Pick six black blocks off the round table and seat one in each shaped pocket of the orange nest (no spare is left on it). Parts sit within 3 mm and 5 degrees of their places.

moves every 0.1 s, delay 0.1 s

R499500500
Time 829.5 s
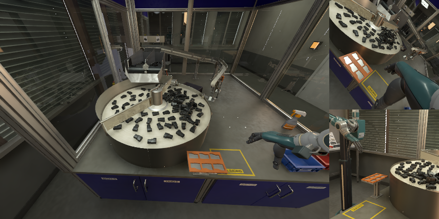C537 R602605316500600500475501597096t515488623i521606624m504606625r487607622l472604602e613525217

B501502496
B504507487
B509513473
B514520460
R496499500 B519526448
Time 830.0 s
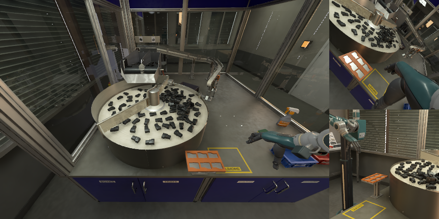C537 R602605316500600500475501597096t515488623i521606624m504606625r487607622l472604602e614525219

B523531438
B526534430
B528536424
B529538421
B529538420
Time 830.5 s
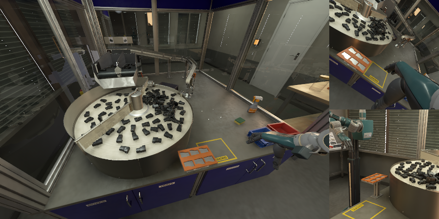C537 R602605316500600500475500597096t515488623i521606624m504606625r487607622l472604602e615525220

B528537422
B527535427
B524532433
R499500501 B521528442
B517523453
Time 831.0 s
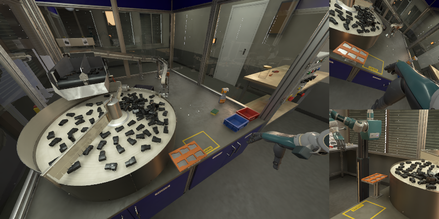C537 R603605316500600500475501597096t515488623i521606624m504606625r487607622l472604602e614525217

B512517465
B507510478
hold
hold
hold
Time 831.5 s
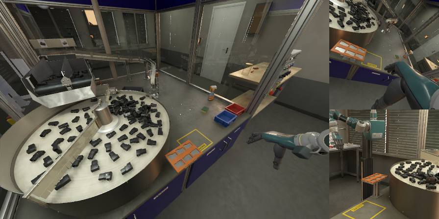C537 R603605316500600500475501597096t515488623i521606624m504606625r487607622l472604602e614525217

hold
hold
hold
hold
hold
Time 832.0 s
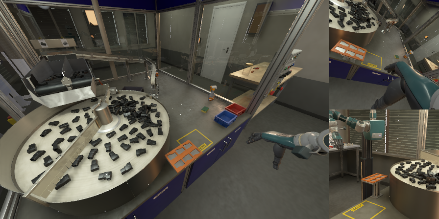C537 R602605316500600500475501597096t515488623i521606624m504606625r487607622l472604602e613525217

hold
Rr500498500
Ri501500500m501500500r500475500l501490505
Ri502500500m502500500r501445484l504460505
Ri502500500r502442458l507438483
Rr502465448l506450456
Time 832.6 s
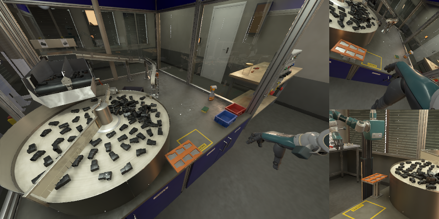C537 R602605316500600500475501597096t515488623i523605624m506606625r489544591l478547596e613525217

Rr501489468l503479457
Rl500499478
Rr501500498l500501495
Rr501500498l501500498
R496500502r500500498l501500498
R492500506502499502500r500500498
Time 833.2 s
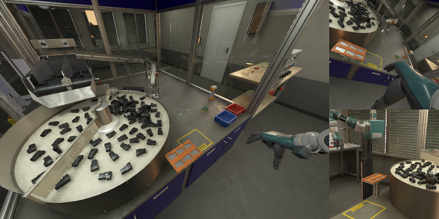C537 R602605316500600500475501597096t515488623i523606624m506606625r490540569l479539562e613525217

R487500512504498504500r500500498l500500498
R481499518506497506500e508511511
R475499524508496508500e509511516
R469498529510496510500r500501499e510514520
R464497533511496512500e512520522
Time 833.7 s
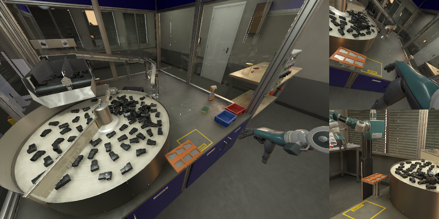C537 R593605325490599509471488595096t515488623i523606624m506606625r490540567l479539560e617529224

R460494536513497513500e512523526
R456492538514498514500e512526528
R454490540514499516500e511528532
R452489541514500517500
R451488542513503517500
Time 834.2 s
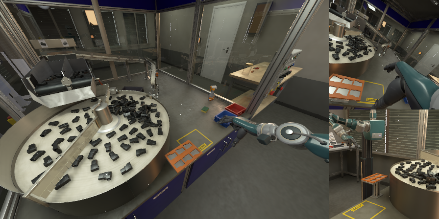C537 R571601345465589530473460588096t515488623i523606624m506606625r490540566l479539560e622541240

R450487541511505518500
R450489540509507518500e499535547
R450491538507508516500e496538547
R450496535504510515500
R450500531500511514500
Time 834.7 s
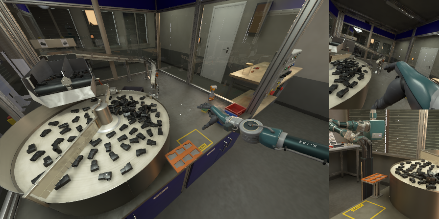C537 R545596367445569548497442581096t515488623i523606624m506606625r490540566l479539560e621558264

R449506526496511511500
R447512519492510508500
R445519511488509506500
R444524503485508503500
R443527496483506499500
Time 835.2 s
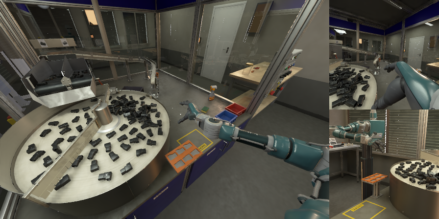C537 R518602377443566549521454586096t515488623i523606624m506606625r490540566l479539560e607574289

R443528489483503495500
R445526484483501492500e458520536
R451523481483500489500e456519532
R458519483485500487500e455517528
R465514486487500485500e456514524
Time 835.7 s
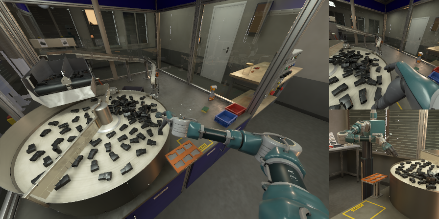C537 R492616370454584528522480595096t515488623i523606624m506606625r490540566l479539560e586584307

R471511488489500484500e457513520
R477507490491500484500e459510517
R482504492492500484500e461508514
R486502494492500485500e464506511
R488501494493500486500e468505508
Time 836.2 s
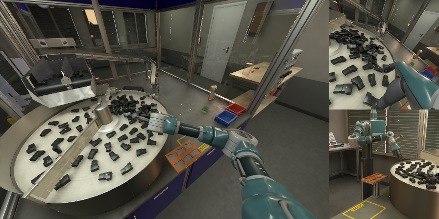C537 R481621365479597512518492598096t515488623i523606624m506606625r490540566l479539560e565590315

R491500493494500488500e472504506
R493499493494500490500e476504504
R495499494495500492500e481503503
R496499495496500494500e486502502
R497499496498500496500
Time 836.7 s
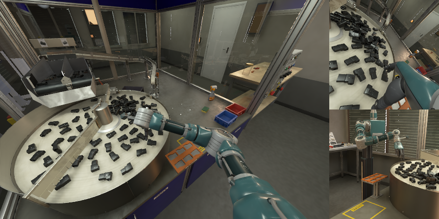C537 R478622362498600501517500598096t515488623i523606624m506606625r490540566l479539560e554591317

R498499498
hold
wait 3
R499499498
R498499497
hold
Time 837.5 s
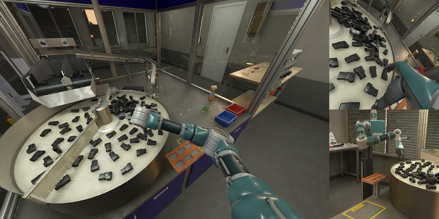C537 R477621361500600500518500598096t515488623i523606624m506606625r490540566l479539560e552591318

R499499498
hold
hold
R499505499t500503501i500494501m500497500
R499511498t500508501i500488501m500491500
R499521498t500512501i500486501m500488500
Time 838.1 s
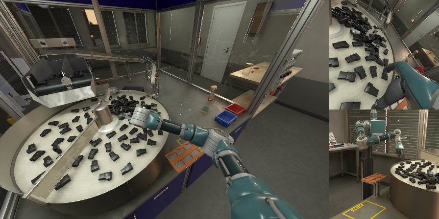C537 R477623361500600500517500598094t515491624i523598625m506602625r490540566l479539560e552592317

R500528499t500512500i501488500m500488500
R500527499t500511500i500489500m500488500
R500521499t500512500i500489500m500488500
R499512499t500513500i500496500m500488500
R499507498t500505500i500495500m500495500
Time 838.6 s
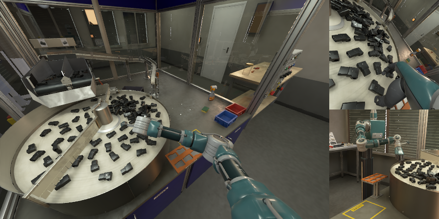C537 R477635361500600500517500598053t515513624i524581626m506580625r490540566l479539560e553598314

Rt500503500m500495500
Rt500499500i500499500m500499500
Rt500510499i500496499m500494499r500500499l500501499
Rt500501500i500499500m501499500r499500500
R499500499t500505500i500497500m500497500
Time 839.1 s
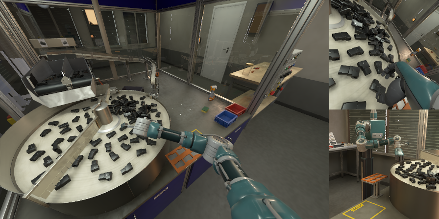C537 R477636361500600500517500598043t515518624i523576625m506576625r490540566l479539559e553598314

R499503499t500498500i500501500m500502500l500500501
R499506500500501500500m500501500
R499509500
R499512500
R499514499r501500500
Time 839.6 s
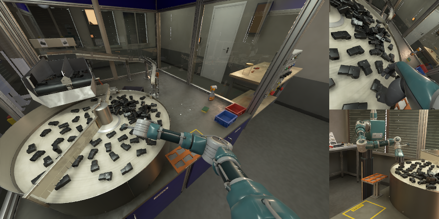C537 R477640362500600500518500598046t515517624i523577625m506577625r490540566l479539560e553600314

R499514499t500503500i500498500m500498500
R499512499i500499500m500499500l500500499
R499509499t500508499i500496500m500496499r500500498l500500498e500501500
R499506499t500501500i501500500m500499500r499500500l500499500
R500503499501501500500t500506500i500497500m500497500r500500499l501500500
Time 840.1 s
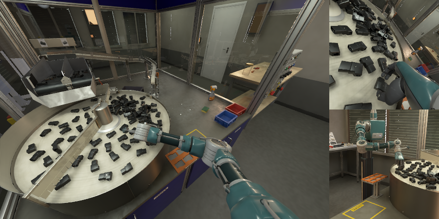C537 R477645362500600500518500598037t515522624i524574625m506574625r490540565l478539559e553601313

Rt500498501i500499500m500500501r500500501l500500501
R499500499500500500500
Ri500501500
Rt500505500i500496500m500495500
hold
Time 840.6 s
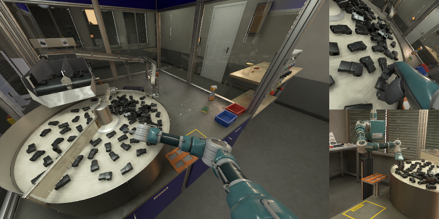C537 R477645362500600500519500598036t515522625i524573625m506573626r490540566l478539560e553601313

Rt500506500i500496500m500494500
Rt500501500i499500500m500499500
Rt500508498i499497499m500497498r500500499l501500499
Rt501514496i499494498m500494497r500500497l501500497
Rt501518495i500491498m500492497
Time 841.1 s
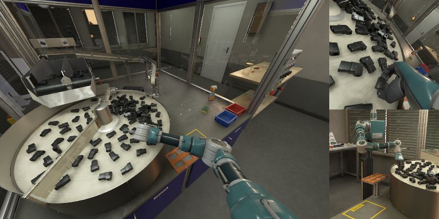C537 R477645362500600500519500598030t515525624i523571625m506569625r490540565l479539558e553601313

Rr500500497l501500497
Rr500500497
Rr500500497l501500498
R500498498t502516496r500500497l500500498
R500495498
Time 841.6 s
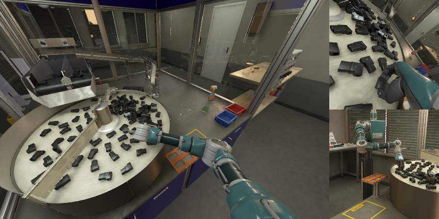C537 R477645362500600500519500598030t515525624i524571625m507569625r490540560l479539555e553601313

R499490499r500501497l500500498
R499485499
R499483499
R500483499r499501499l500501499
R499487499
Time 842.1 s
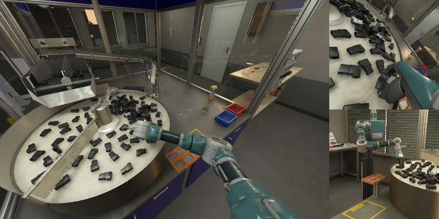C537 R477639362500600500519500598030t515525624i524571625m507569625r490541557l479540552e553599314

R499492498
R499496498r500501499l500501499
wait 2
R499499499
hold
R502499499
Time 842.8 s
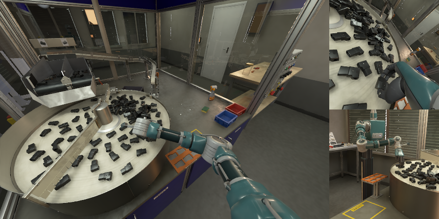C537 R477636362500600500519500598030t515525624i524571625m507569625r490542556l478541551e552598314

R508498499
R518497499500498500500
R529496500501495499500e533493495
R543497501502489498500t503517496r500501499l500501500e549489490
R553497501503482498500e564486482
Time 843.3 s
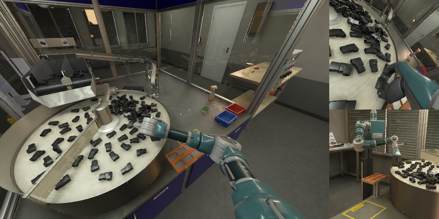C537 R489635362501600502511498599030t515525624i524571625m507569625r490542556l478541551e566596312

R560500501503477498500e571483473
R562504501503475498500e570479466
R562509501504475498500e565476461
R560514501504475499500e557475459
R557518501504477499500e546476461
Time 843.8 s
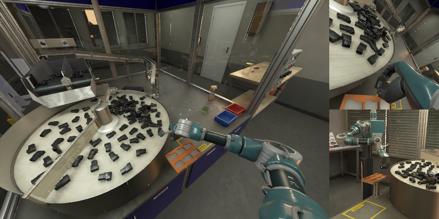C537 R520639364503600508468493594029t516526624i524571625m507569625r490543556l478542551e599585295

R552522502504479500500e534478467
R541525502503485500500
R526526501502492500500
R512524500
R504522499
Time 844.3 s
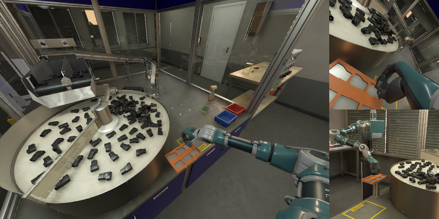C537 R539653365501599513447489584029t516526624i524571625m507569625r490543556l478542551e608580285

R500517499
R499511498
R499505498
hold
hold
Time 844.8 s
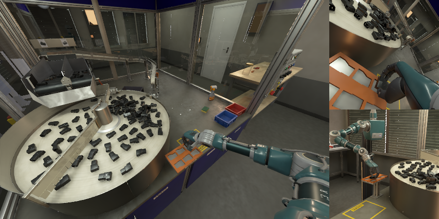C537 R539657365501599513447489584029t516526624i524571625m507569625r490543556l478542551e608582285

R499499499
hold
R499501499500499500500
R499503499
R499505499
R499506499
R499506499
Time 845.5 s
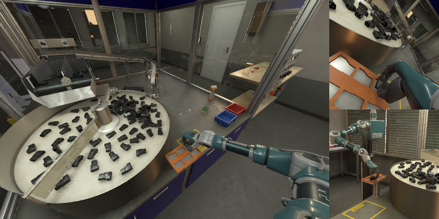C537 R539660365501599513447490584029t516526624i524571625m507569625r490543556l478542551e607583285

R499505499
R499504498500500500500
R499502497499500500500
R500502497495500501500
R500503500489500501500
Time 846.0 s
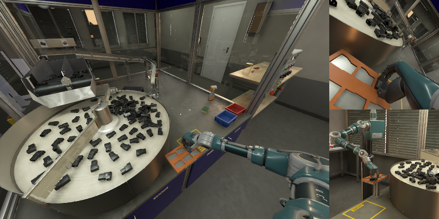C537 R539662365500600510447492584029t516526624i524571625m507569625r490543556l478542551e607584286

R499502503489500501500t500508498i499495499m500496499
Rt500499500i500499500m500499500
R499499499i500501500m500501500
Rt500499500i500502500m500502500
Rt500499500i500503500m500503500
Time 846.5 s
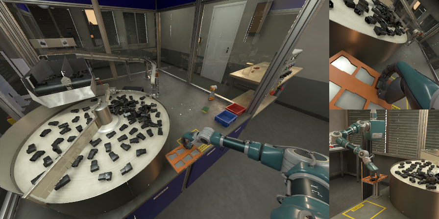C537 R539662365499600500447500585033t516523625i524572625m507571625r490543556l478542551e605583289

Rt500498500i500503500m500503500
Rt500493500i500505500m500505500r500498504l501498502
Ri500503500l500499503
Rr500498507l501498505
R499498499l500499504
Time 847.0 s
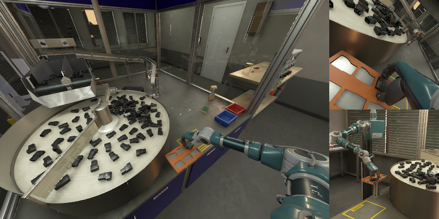C537 R539662365499600500447500585045t516517625i524577625m507576625r490541560l478540554e605583289

R499495499t499500500i499500500m500501500r500500504
R499491499r500500502l500500502
R499484498r500500502
R498477498r500500502l501500502
R492470499
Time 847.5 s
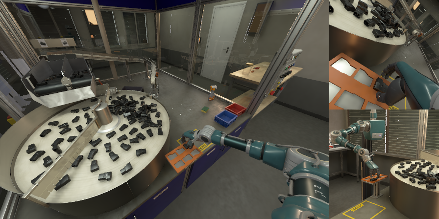C537 R539656365499600500447499585046t515517625i523577625m507577625r490540565l478540558e606581288

R483465500499499500500
R472464501499498500500e493492513
R462466501500497499500
R452473501500496499500
R445481502500496500500
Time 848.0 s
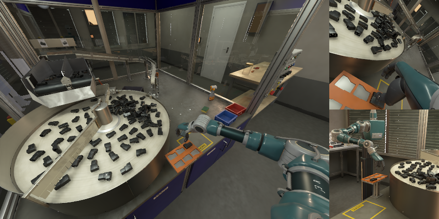C537 R523639367500600500444500583046t515517625i523577625m507577625r490540566l479540559e601579295

R439488503500496500500
R436492503500496500500
R435496502500495500500
R435497502500495500500e453507528
R435499502500495500500
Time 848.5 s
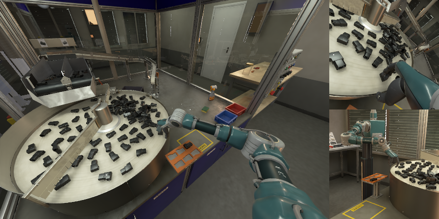C537 R491636368500600499437501578046t515517625i523577625m507577625r490540566l479540559e580585310

R434499503501496500500
R434500503501496500500
R435499503501496500500
R436499503501495500500e441500512
R437500503500496500500e440497508
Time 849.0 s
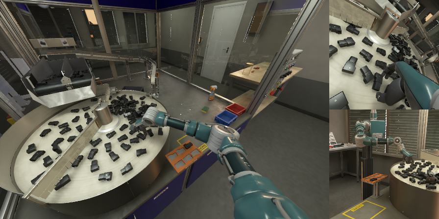C537 R454636371501600499431501572046t515517625i523577625m507577625r490540566l479540559e551587319

R442501503501497500500e443497504
R450503501501498501500e450498500
R462503501
R474503500
R485502500500500500500
